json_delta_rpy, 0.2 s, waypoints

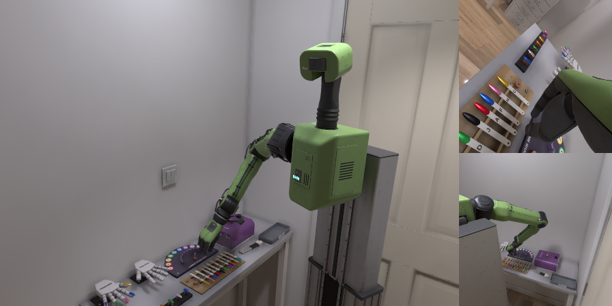R 237 -429 105, 3 -28 -96, 92 37 -8, 4, tips 15 33 125, 16 60 125, 6 44 74, -10 40 66. Base. Camera 802 750 902, -47 -84 -26, -88 48 3

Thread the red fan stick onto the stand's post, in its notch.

{"arm": {"position": {"x": -5.7, "y": 0.2, "z": -2.9}, "rotation": {"roll": 1.0, "pitch": 0.2, "yaw": -0.2}, "thumb": {"thumb_x": 0.0, "thumb_y": -0.1, "thumb_z": 0.0}, "index": {"index_x": -0.7, "index_y": 0.6, "index_z": 0.3}, "middle": {"middle_x": 0.0, "middle_y": -0.1, "middle_z": -0.1}, "ring": {"ring_x": 0.0, "ring_y": -0.3, "ring_z": -0.4}}, "base": {"forward": -0.1, "left": 0.0, "turn_left": 0.0}}
